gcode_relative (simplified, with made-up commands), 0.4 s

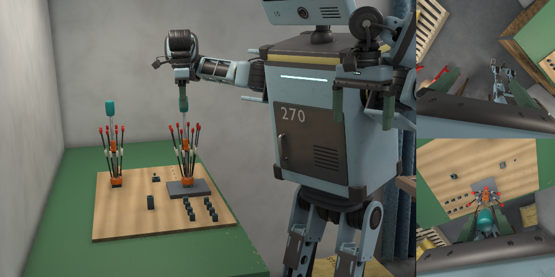R 262 -382 323, 0 0 -100, -61 -79 0, 41. L 322 333 377, 0 0 -100, 0 -100 0, 110. Base. Camera 1262 924 625, -62 -74 -25, -76 65 -4

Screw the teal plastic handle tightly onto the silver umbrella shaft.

T1 G91 G1 X0.1 Y1.2 Z0.0 A0.1 B-0.2 C45.7 S41.3
